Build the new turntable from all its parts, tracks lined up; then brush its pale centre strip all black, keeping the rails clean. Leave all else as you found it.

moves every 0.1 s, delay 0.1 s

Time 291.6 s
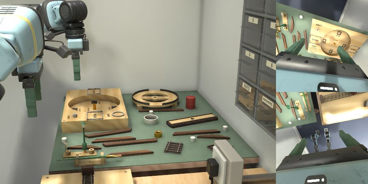C518 R436578458500600500519500402110e433542383 L448583548499600500483500598110e386548589

hold
R500497500e504505502 L500497500e503504501
R499491500e509511505 L499491500e507509501
R499484500e511511508 L499484500e509508500
R500478500e510506510 L500477500e510504498
R500474500e507499510 L500473500500500499500e509498496
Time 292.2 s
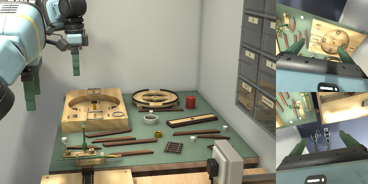C518 R436571458500600500519500402110e437545386 L447575548499600500483500598110e390550589

R499477500e504495508 L500477500e506493496
R500481500e503494506 L500481500e503489497
R500481500e501491505 L500481500e501483497
R500481500e500487504 L500481500e499481497
R500483500e498485501 L500483500e499482498
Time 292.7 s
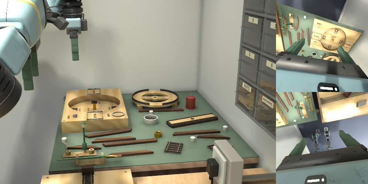C518 R436560458500600500519500402110e438542389 L447565548500600500483500598110e391545588

R500483500e498483500 L500483500e499482498
R501483500e497482499 L501483500e499481498
R501486500e498483499 L501486500500500501500e499482498
R501493500e499490499 L500493500e499489499
R501499500 L501499500
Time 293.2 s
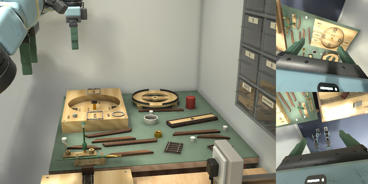C518 R436552458500600500519500402110e437533389 L448556547499600500483500598110e391535587

hold
L500499500
hold
hold
B503500495
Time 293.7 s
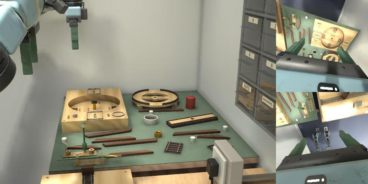C518 R436552458500600500519500402110e437532389 L448556547499600500483500598110e391535587

B509500484
B518501468
B526501453
B533501441
B537500434
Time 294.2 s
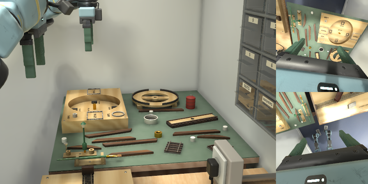C518 R445552446500600500506500400110e437532377 L468556533499600500496500600110e417535579

B539500431
B538500432
B535500436
B530500446
B522501459
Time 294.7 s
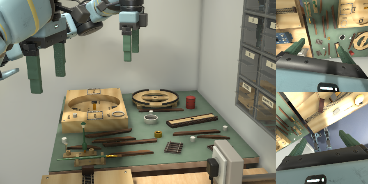C518 R458552420500600500481500402110e433532356 L501557499499600501520500598110e462535557

B514501473
B506500488
hold
hold
hold
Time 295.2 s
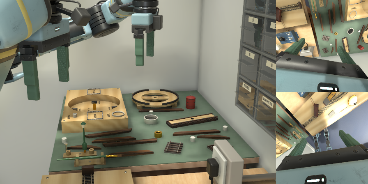C518 R459552415500600500477500403110e431532352 L506556492499600501525500597110e471535551

hold
hold
L501502507500496498460e495496509
L502504515499492497460e491494517
L503509522499488495460e486496526
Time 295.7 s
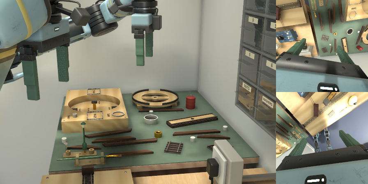C518 R459552415500600500477500403110e431532352 L506557494501600501521499598096e470534553

L505516527499484493460e484500530
L505521528499482492460e484507531
L505523528499482493464
L505524527500483493500
L505525527501483492500
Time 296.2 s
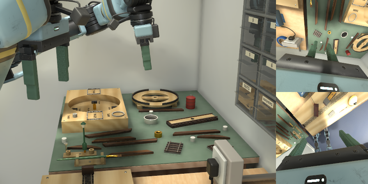C518 R459552415500600500477500403110e431532352 L509568510515599502488500599024e460538570

L505525528502482492500
L505525528502482493500
L504525528502483493500
L504525528503483493500
L504525529503482493500
